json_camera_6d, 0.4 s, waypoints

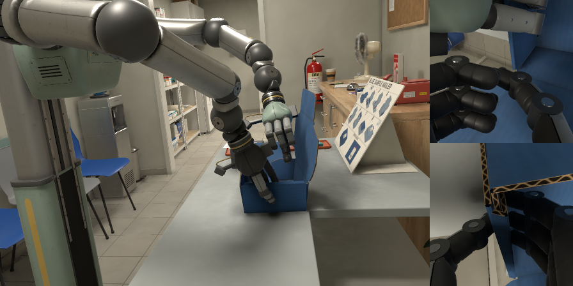R 140 134 912, 48 85 24, 11 -32 94, 5, tips 0 -11 142, 23 10 145, 0 11 145, -23 13 146. L 181 34 913, 15 90 -40, 33 34 88, 0, tips 0 1 145, 23 -11 108, 0 -11 108, -23 -11 109. Base. Camera 393, -10 -97 -22
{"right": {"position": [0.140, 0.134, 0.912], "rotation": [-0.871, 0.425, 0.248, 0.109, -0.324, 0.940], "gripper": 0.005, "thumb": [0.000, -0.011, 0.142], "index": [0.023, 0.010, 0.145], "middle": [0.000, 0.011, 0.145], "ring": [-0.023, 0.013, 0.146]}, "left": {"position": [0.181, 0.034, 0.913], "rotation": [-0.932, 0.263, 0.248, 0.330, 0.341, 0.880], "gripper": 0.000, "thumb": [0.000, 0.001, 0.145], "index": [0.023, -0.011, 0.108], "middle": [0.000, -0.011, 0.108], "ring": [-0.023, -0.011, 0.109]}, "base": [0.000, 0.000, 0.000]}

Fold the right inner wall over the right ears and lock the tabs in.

{"right": {"position": [0.140, 0.134, 0.912], "rotation": [-0.870, 0.425, 0.248, 0.110, -0.324, 0.940], "gripper": 0.000, "thumb": [0.000, -0.003, 0.139], "index": [0.023, 0.006, 0.143], "middle": [0.000, 0.005, 0.144], "ring": [-0.023, 0.005, 0.143]}, "left": {"position": [0.186, 0.057, 0.902], "rotation": [-0.931, 0.259, 0.257, 0.346, 0.406, 0.846], "gripper": 0.000, "thumb": [0.000, 0.001, 0.146], "index": [0.023, -0.011, 0.108], "middle": [0.000, -0.011, 0.109], "ring": [-0.023, -0.011, 0.109]}, "base": [0.000, 0.000, 0.000]}
